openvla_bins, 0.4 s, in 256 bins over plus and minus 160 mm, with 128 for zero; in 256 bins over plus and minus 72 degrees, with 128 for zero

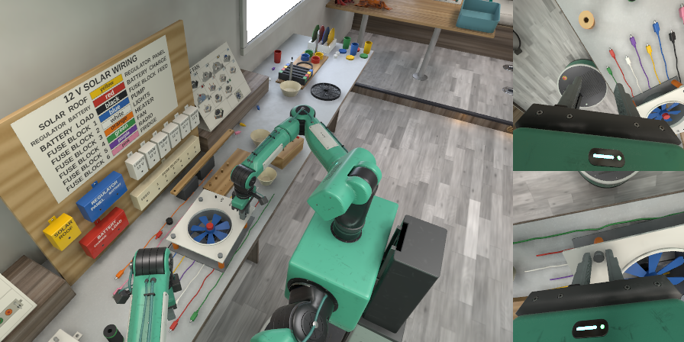R -47 168 1355, -1 71 70, -46 62 -63, 25. L -237 359 925, -1 72 70, -36 -65 67, 56. Base. Camera 1160, 1 -71 -70

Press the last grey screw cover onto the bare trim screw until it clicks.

128 123 124 128 128 128 0 128 128 128 128 128 128 131 128 128 128
